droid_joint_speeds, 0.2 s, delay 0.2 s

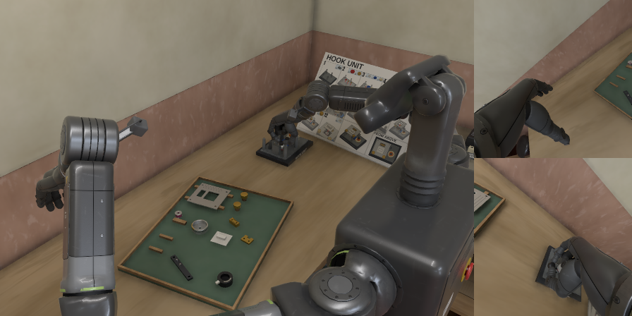R joints 83 71 -82 94 70 -56 29, 540 -411 88, 0 0 -100, 100 -1 0, 3, tips 18 34 106, 18 59 108, 7 45 63, -10 43 56, -22 42 51. L joints 88 57 -42 101 71 -105 33, 480 333 326, 0 0 -100, -100 0 0, 96, tips 15 12 123, 21 -106 124, 4 -106 125, -13 -107 122, -28 -104 102. Torso joints 288. Base. Camera -129 634 845, 53 -65 -55, -78 -63 -1

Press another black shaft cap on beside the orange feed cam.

[-0.04, -0.16, 0.16, -0.90, 0.50, 0.02, -0.95, 1.00, 0.000, 0.000, 0.000, 0.000, 0.000, 0.000, 0.000, 0.000, 0.000, 0.000, 0.000, 0.000, 0.000, 0.000, 0.000, 0.00, 0.00, 0.00, 0.00, 0.00, 0.00, 0.00, 0.00, 0.000, 0.000, 0.000, 0.000, 0.000, 0.000, 0.000, 0.000, 0.000, 0.000, 0.000, 0.000, 0.000, 0.000, 0.000, 0.000, 0.000, 0.000, 0.00]
